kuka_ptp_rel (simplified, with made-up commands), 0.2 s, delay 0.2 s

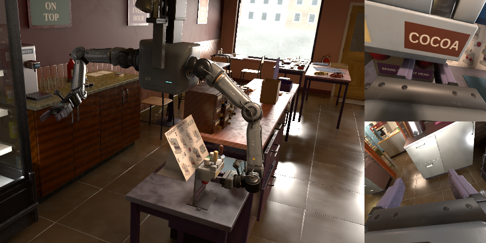R joints -8 90 -41 122 37 -17 -98, 497 -400 294, 96 14 -24, 9 -97 -22, 94. L joints 13 63 -77 55 46 96 -110, 281 417 110, 6 -100 -7, -100 -6 0, 42. Torso joints 537. Base. Camera 1648 909 860, -85 -41 -32, -45 89 6

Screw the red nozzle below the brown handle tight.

R: PTP_REL {A1 0.15, A2 -0.02, A3 0.15, A4 -0.16, A5 -0.26, A6 0.04, A7 0.15}
L: PTP_REL {A1 1.85, A2 -1.05, A3 -0.75, A4 -1.14, A5 -0.32, A6 0.02, A7 0.66}
L: GRIP(41.0)
SET_base({forward -0.3, left 0.1, turn_left 0.05})
